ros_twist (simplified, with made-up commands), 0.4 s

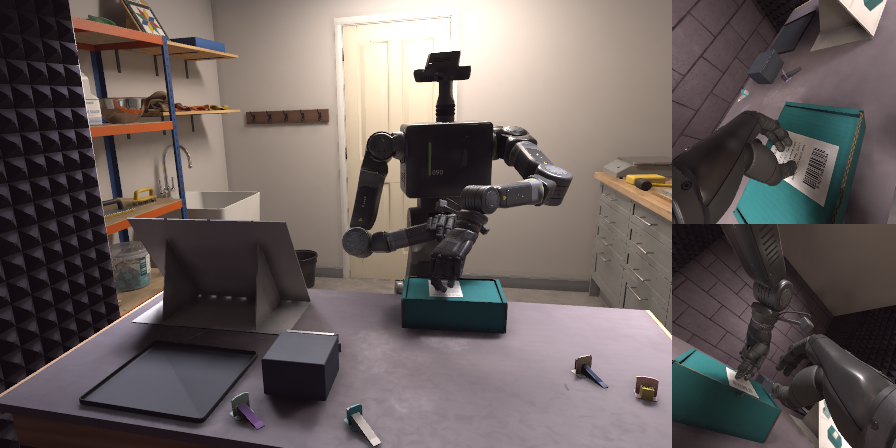R 404 -98 1039, 81 -36 -47, 43 -18 88, 18, tips 15 30 124, 24 64 125, 6 63 125, -10 40 66, -21 39 60. L 555 -126 989, 0 0 -100, -62 78 0, 21, tips 15 -28 125, 24 -64 125, 6 -63 125, -10 -40 66, -22 -39 59. Base. Camera 1608 -383 1414, -97 0 -24, 1 100 -4

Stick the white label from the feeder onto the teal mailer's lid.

right_twist: {linear: {x: 0.000, y: -0.001, z: 0.000}, angular: {x: 0.00, y: 0.00, z: 0.00}}
right_gripper: {position: 0.019}
right_thumb: {thumb_x: 0.000, thumb_y: 0.000, thumb_z: 0.000}
right_index: {index_x: 0.000, index_y: 0.000, index_z: 0.000}
right_middle: {middle_x: 0.000, middle_y: 0.000, middle_z: 0.000}
right_ring: {ring_x: 0.000, ring_y: 0.000, ring_z: 0.000}
right_little: {little_x: 0.000, little_y: 0.000, little_z: 0.000}
left_twist: {linear: {x: -0.019, y: 0.005, z: 0.042}, angular: {x: 0.00, y: 0.00, z: 0.00}}
left_gripper: {position: 0.021}
left_thumb: {thumb_x: 0.000, thumb_y: 0.000, thumb_z: 0.000}
left_index: {index_x: -0.003, index_y: 0.001, index_z: 0.001}
left_middle: {middle_x: 0.000, middle_y: 0.000, middle_z: 0.000}
left_ring: {ring_x: 0.000, ring_y: 0.000, ring_z: 0.000}
left_little: {little_x: 0.000, little_y: 0.000, little_z: 0.000}
cmd_vel: {linear: {x: 0.000, y: 0.000}, angular: {z: 0.000}}
